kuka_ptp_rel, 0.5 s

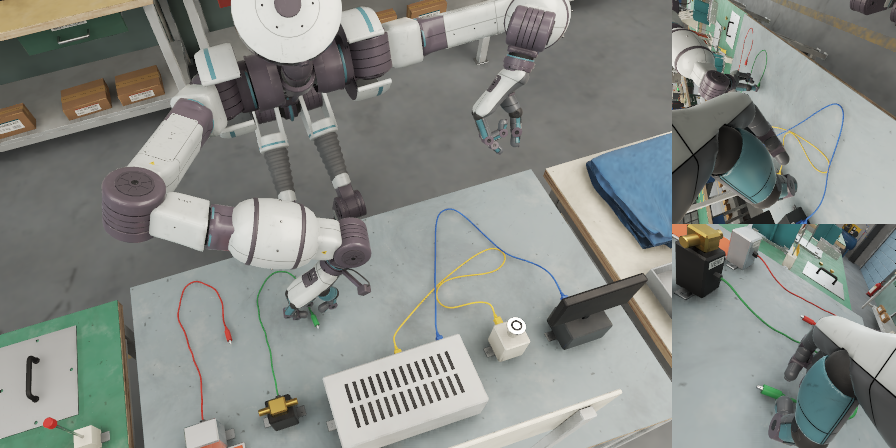R joints 149 29 -118 112 93 -104 169, 675 -144 26, 5 0 -100, -4 -100 0, 12, tips 24 35 133, 26 81 135, 9 54 93. L joints 153 92 -82 129 114 -79 -66, 531 393 263, 58 20 -79, 3 97 26, 6, tips 21 -39 153, 23 -77 155, 8 -54 93. Torso joints 270. Camera 1209 -164 1214, -53 11 -84, 31 95 -8

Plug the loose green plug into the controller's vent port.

R: PTP_REL {A1 -1.05, A2 -0.34, A3 -0.27, A4 -1.02, A5 -0.63, A6 0.42, A7 0.19}
R: GRIP(12.1)
